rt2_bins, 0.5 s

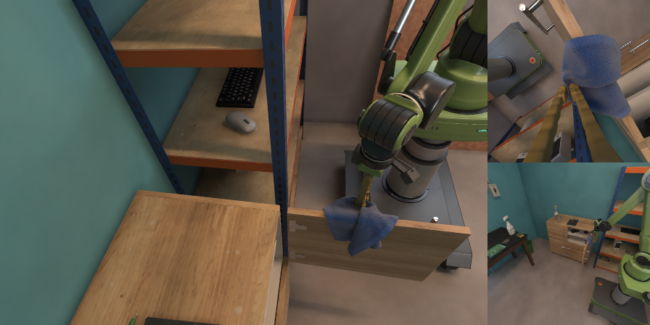R 464 -298 781, 0 0 -100, 92 -39 0, 3. Camera 903 -429 1442, -61 -22 -76, -20 97 -13

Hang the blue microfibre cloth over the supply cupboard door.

0 127 128 128 128 128 128 185
